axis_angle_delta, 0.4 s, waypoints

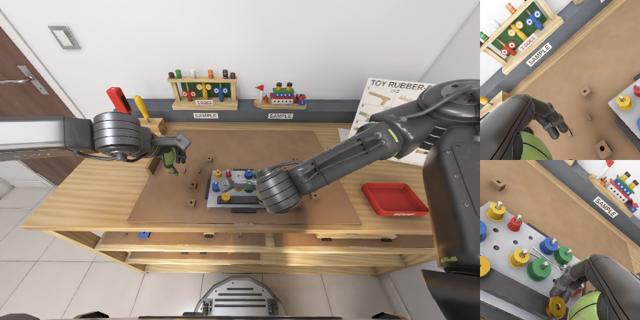R 369 -67 52, 0 -1 -100, 99 -12 0, 21, tips 13 28 124, 24 63 125, 6 64 124, -11 43 56, -22 42 51. L 431 193 127, 0 1 -100, -100 6 0, 34, tips 16 -22 124, 24 -71 125, 6 -71 125, -10 -40 66, -21 -39 59. Base. Head 0 46. Camera 102 1 493, 69 0 -72, 0 -100 0

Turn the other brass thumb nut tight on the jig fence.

right position: 0.0 0.1 0.0; rotation: -0.01 -0.01 -1.00 46.2; gripper: 0.6; thumb: 0.3 1.4 -0.3; index: -0.1 -0.5 -0.2; middle: 0.0 -0.4 -0.1; ring: 0.0 0.0 0.0; little: 0.0 0.0 0.0
left position: 0.0 0.1 0.0; gripper: 3.4; thumb: 0.0 0.0 0.0; index: 0.0 0.0 0.0; middle: 0.0 0.0 0.0; little: -0.1 0.0 0.0
base: 0.0 0.0 0.0
